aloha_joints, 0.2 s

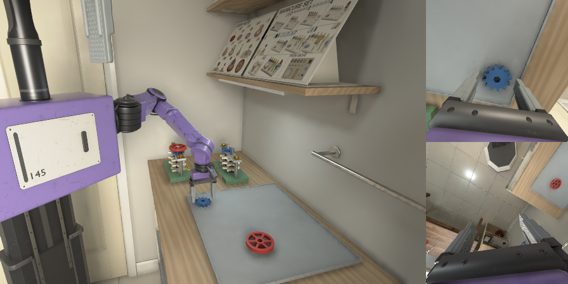R joints 157 -1 16 49 48 -139 67, 508 -166 581, 0 0 -100, 0 100 0, 94. L joints 82 123 64 132 49 75 -45, 228 465 39, 1 0 -100, -60 -80 0, 76. Torso joints 834. Base. Camera 764 -285 572, -52 80 -30, 84 55 1
[1.430, 2.152, 1.125, 2.311, 0.861, 1.301, -0.787, 0.81, 2.745, -0.013, 0.281, 0.860, 0.832, -2.431, 1.166, 1.00, 0.834, 0.000, 0.000, 0.000]

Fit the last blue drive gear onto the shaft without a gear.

[1.417, 2.116, 1.084, 2.284, 0.852, 1.239, -0.742, 0.81, 2.746, -0.013, 0.281, 0.860, 0.832, -2.432, 1.166, 1.00, 0.834, 0.000, 0.000, 0.000]
